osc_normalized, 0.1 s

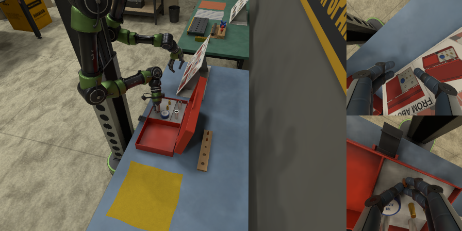R 241 -84 61, -6 5 -100, -44 89 7, 0, tips 0 -9 146, 12 11 148, -12 5 145. L 285 286 118, 0 0 -100, 71 71 0, 40, tips 0 29 145, 12 -28 147, -12 -28 147. Base. Camera 523 -903 947, -15 66 -74, 98 21 0

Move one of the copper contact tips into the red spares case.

[-0.004, -0.001, -0.021, 0.000, 0.000, 0.000, 1.00, 0.000, 0.000, 0.000, 0.000, 0.000, 0.000, 0.000, 0.000, 0.000, 0.000, 0.000, 0.000, 0.000, 0.000, 0.000, 0.37, 0.000, 0.000, 0.000, 0.000, 0.000, 0.000, 0.000, 0.000, 0.000, 0.000, 0.000, 0.000]
